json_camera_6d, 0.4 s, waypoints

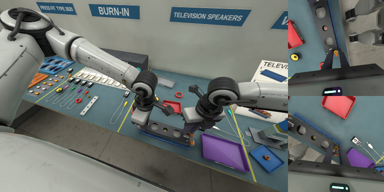R 205 163 444, 0 67 74, 99 -9 8, 23. L 3 142 462, 0 68 74, -40 67 -62, 23. Base. Camera 497, 0 -67 -74
{"right": {"position": [0.205, 0.163, 0.444], "rotation": [-0.122, -0.733, 0.669, 0.993, -0.091, 0.081], "gripper": 0.023}, "left": {"position": [0.003, 0.142, 0.462], "rotation": [0.916, 0.298, -0.268, -0.401, 0.674, -0.621], "gripper": 0.023}, "base": [0.000, 0.000, 0.000]}

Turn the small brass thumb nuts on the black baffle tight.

{"right": {"position": [0.206, 0.163, 0.444], "rotation": [-0.854, -0.384, 0.351, 0.520, -0.633, 0.574], "gripper": 0.023}, "left": {"position": [0.003, 0.142, 0.462], "rotation": [0.885, -0.343, 0.315, 0.466, 0.655, -0.594], "gripper": 0.023}, "base": [0.000, 0.000, 0.000]}
